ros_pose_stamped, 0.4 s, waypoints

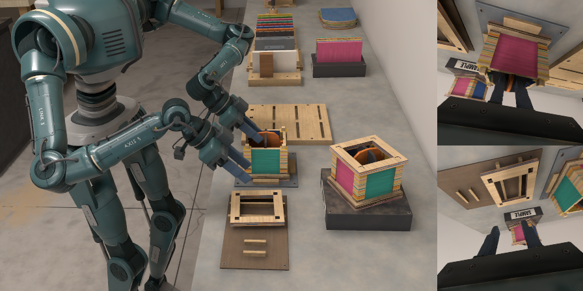R 553 -197 130, 63 28 -73, -40 92 0, 47. L 496 23 95, 66 24 -71, -34 94 0, 22. Base. Camera 945 -1049 758, -41 76 -51, 90 44 -6
right_pose: {position: {x: 0.5532, y: -0.1966, z: 0.1305}, orientation: {x: -0.189, y: 0.910, z: 0.077, w: 0.361}}
right_gripper: {position: 0.0466}
left_pose: {position: {x: 0.4958, y: 0.0231, z: 0.0946}, orientation: {x: -0.161, y: 0.911, z: 0.067, w: 0.373}}
left_gripper: {position: 0.0218}
base: {forward: 0.0000, left: 0.0000, turn_left: 0.000}

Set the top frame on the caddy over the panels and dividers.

right_pose: {position: {x: 0.5533, y: -0.1967, z: 0.1304}, orientation: {x: -0.189, y: 0.910, z: 0.077, w: 0.362}}
right_gripper: {position: 0.0386}
left_pose: {position: {x: 0.4959, y: 0.0231, z: 0.0946}, orientation: {x: -0.161, y: 0.912, z: 0.067, w: 0.372}}
base: {forward: 0.0000, left: -0.0002, turn_left: 0.000}
